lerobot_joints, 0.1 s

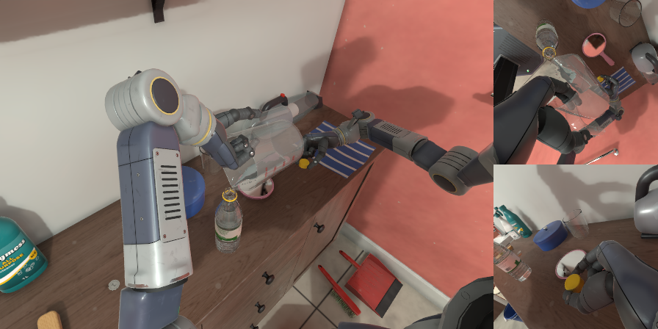R joints 60 40 -57 45 106 -82 -31, 494 -260 84, -24 88 -42, 96 26 0, 14, tips 15 25 124, 15 64 126, 7 45 62, -10 43 56, -22 41 51. L joints 30 59 -44 90 91 -98 135, 476 12 362, -9 -99 -9, -1 -9 100, 42, tips 16 -18 124, 24 -75 125, 7 -75 125, -10 -43 56, -22 -42 50. Torso joints 649. Camera 192 341 696, 47 -53 -70, -70 -71 7
{"right_j1.pos": 59.9, "right_j2.pos": 40.0, "right_j3.pos": -56.8, "right_j4.pos": 44.6, "right_j5.pos": 106.3, "right_j6.pos": -81.9, "right_j7.pos": -31.3, "right_grip.pos": 15, "right_thumb_x.pos": 15.4, "right_thumb_y.pos": 25.2, "right_thumb_z.pos": 124.4, "right_index_x.pos": 15.1, "right_index_y.pos": 63.8, "right_index_z.pos": 125.5, "right_middle_x.pos": 6.8, "right_middle_y.pos": 45.1, "right_middle_z.pos": 62.4, "right_ring_x.pos": -10.5, "right_ring_y.pos": 42.9, "right_ring_z.pos": 56.1, "right_little_x.pos": -22.1, "right_little_y.pos": 41.5, "right_little_z.pos": 50.7, "left_j1.pos": 29.7, "left_j2.pos": 58.7, "left_j3.pos": -44.5, "left_j4.pos": 90.2, "left_j5.pos": 90.6, "left_j6.pos": -98.0, "left_j7.pos": 134.9, "left_grip.pos": 44, "left_thumb_x.pos": 15.6, "left_thumb_y.pos": -18.5, "left_thumb_z.pos": 124.2, "left_index_x.pos": 23.9, "left_index_y.pos": -75.1, "left_index_z.pos": 125.5, "left_middle_x.pos": 7.2, "left_middle_y.pos": -75.3, "left_middle_z.pos": 125.5, "left_ring_x.pos": -10.3, "left_ring_y.pos": -43.0, "left_ring_z.pos": 56.1, "left_little_x.pos": -22.1, "left_little_y.pos": -41.9, "left_little_z.pos": 50.4, "t1.pos": 648.9}

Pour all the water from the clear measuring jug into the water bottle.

{"right_j1.pos": 59.9, "right_j2.pos": 40.0, "right_j3.pos": -56.8, "right_j4.pos": 44.6, "right_j5.pos": 106.3, "right_j6.pos": -82.0, "right_j7.pos": -31.3, "right_grip.pos": 1, "right_thumb_x.pos": 17.0, "right_thumb_y.pos": 42.9, "right_thumb_z.pos": 119.5, "right_index_x.pos": 18.1, "right_index_y.pos": 46.0, "right_index_z.pos": 119.4, "right_middle_x.pos": 6.7, "right_middle_y.pos": 45.2, "right_middle_z.pos": 62.4, "right_ring_x.pos": -10.2, "right_ring_y.pos": 42.8, "right_ring_z.pos": 55.8, "right_little_x.pos": -21.4, "right_little_y.pos": 41.1, "right_little_z.pos": 51.1, "left_j1.pos": 30.1, "left_j2.pos": 58.2, "left_j3.pos": -44.2, "left_j4.pos": 90.4, "left_j5.pos": 90.8, "left_j6.pos": -97.9, "left_j7.pos": 134.5, "left_grip.pos": 28, "left_thumb_x.pos": 18.0, "left_thumb_y.pos": -52.3, "left_thumb_z.pos": 113.3, "left_index_x.pos": 22.3, "left_index_y.pos": -57.1, "left_index_z.pos": 121.4, "left_middle_x.pos": 5.2, "left_middle_y.pos": -56.2, "left_middle_z.pos": 119.3, "left_ring_x.pos": -10.6, "left_ring_y.pos": -42.4, "left_ring_z.pos": 56.0, "left_little_x.pos": -21.4, "left_little_y.pos": -41.1, "left_little_z.pos": 50.9, "t1.pos": 648.9}
